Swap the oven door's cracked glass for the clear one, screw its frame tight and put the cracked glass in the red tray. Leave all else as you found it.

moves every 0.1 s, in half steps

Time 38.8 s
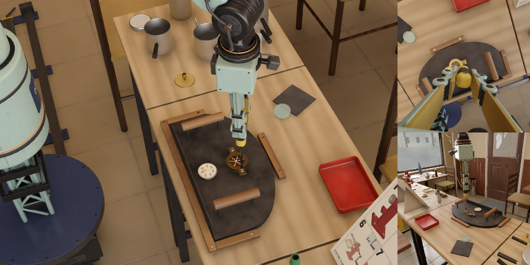C550 R501800505500600500478500402031e416644545

R500500500500582500500
R500500500501582498500
R502500501501584498500
R500498500500582500500
R501500498500582500500
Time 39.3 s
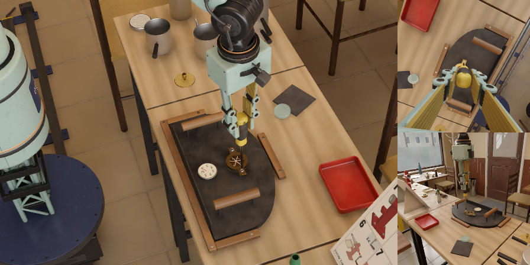C550 R501800505500600500417500444031e416644545

R501500498500582500500
R500500500500584500500
R502500501500582500500
R500502500500582500500
R500500500500582500500
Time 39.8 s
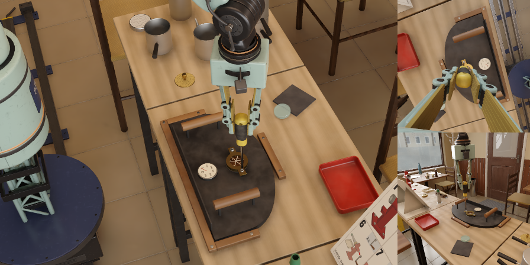C550 R502800504500600500403500523031e417644545

R500500500501584498500
R501500498500582500500
R501502498500582500500
R500502500500582500500
R498502499500582500500
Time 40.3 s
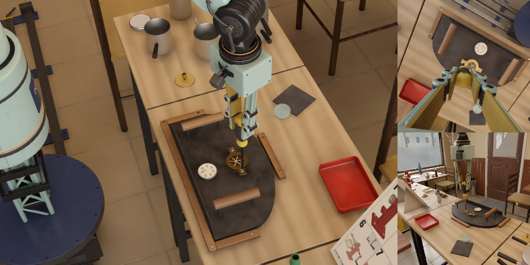C550 R502800504500600500446500584031e417644544

R500500500500556500500
R500500500500524500500
hold
hold
R500506500
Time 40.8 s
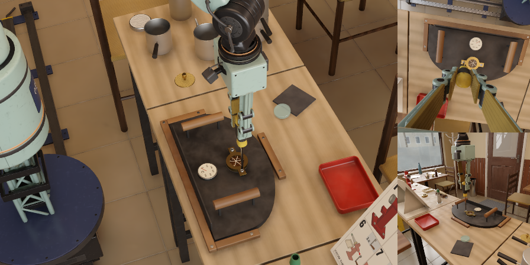C550 R502801504500600500469500595031e417644544

R500512500500496500500
R500512500500468500500
R500504500500436500500
R500502500500418500500
R500502500500414500500
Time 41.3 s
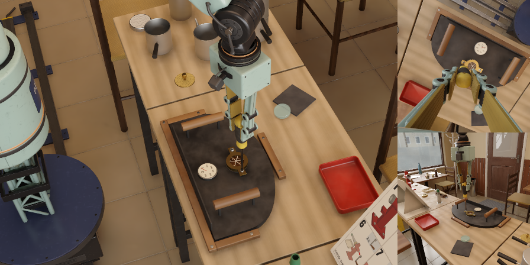C550 R502802504500600500436500577031e417645544

R500502500500414500500
R500502500500414500500
R500502500500414500500
R500502500500414500500
R499502502500414500500
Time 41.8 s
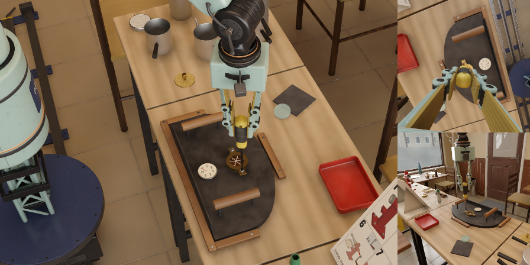C550 R502802504500600500400500510031e417645544

R500502500500416500500
R500502500500416500500
R500502500500414500500
R499502502500414500500
R499502502498414499500
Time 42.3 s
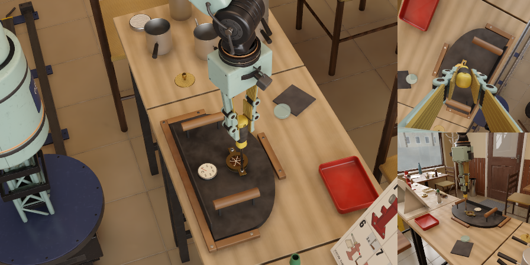C550 R502802504500600500422500437031e417645544

R500502500500416500500
R501502498500416500500
R499502497500414500500
R498502499501414498500
R500502500500416500500
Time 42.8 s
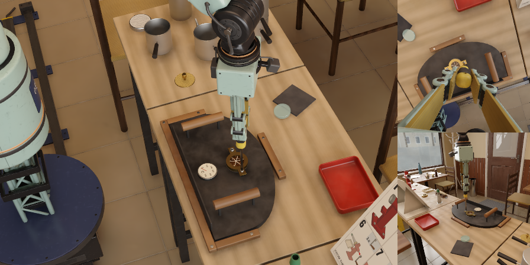C550 R501802504500600500488500401031e417645544

R500502500500416500500
R500502500500414500500
R498502499500416500500
R500502500500416500500
R502502501500416500500
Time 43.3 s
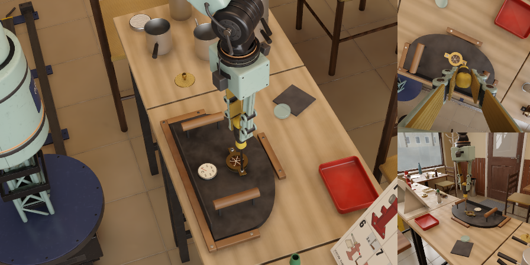C550 R501802504500600500561500421031e417645544

R500502500498416499500
R500502500500416500500
R500502500500414500500
R501502498500414500500
R500502500500416500500
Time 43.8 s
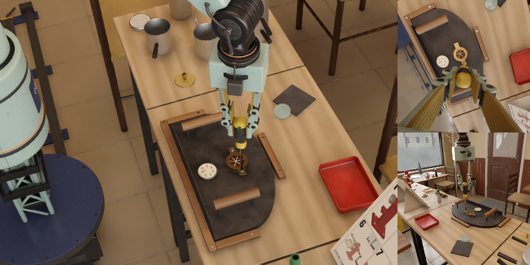C550 R501802504500600500599500486031e417645544

R500502500500416500500
R500502500500416500500
R500496500500440500500
R500486500500474500500
R500484500500518500500
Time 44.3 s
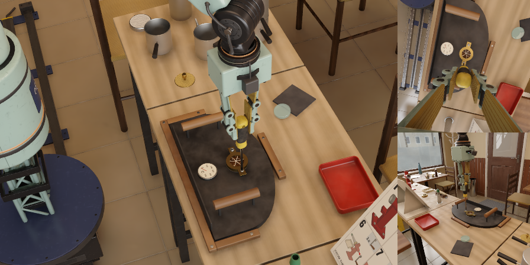C550 R501801504500600500591500542031e417644544

R500490500500558500500
R502500501500578500500
R500500500500582500500
R500500500500582500500
R500500500500582500500
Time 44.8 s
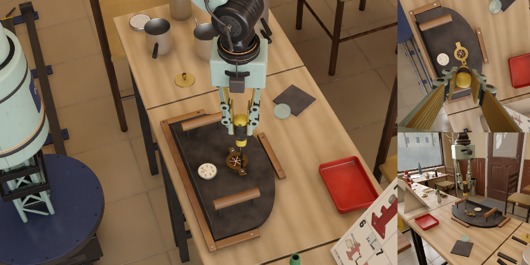C550 R501800504500600500598500479031e416644544

R500500500500582500500
R500498500500582500500
R500500500500582500500
R499500502500582500500
R499500502500584500500
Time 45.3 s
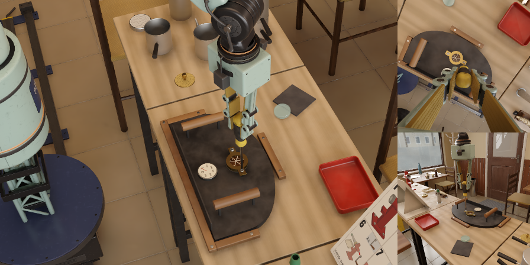C550 R501800504500600500558500418031e416644544

R500498500500584500500
R502498501500582500500
R502500501500582500500
R500500500500582500500
R500500500500582500500
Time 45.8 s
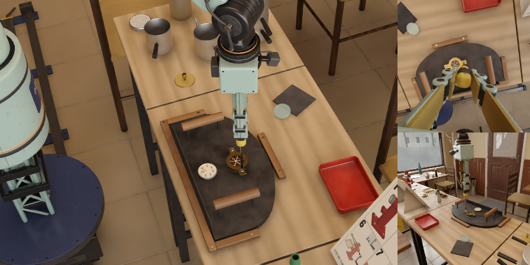C550 R501800504500600500486500401031e416644545

R500500500500582500500
R500500500500584500500
R500500500500584500500
R500498500500582500500
R502500501500582500500
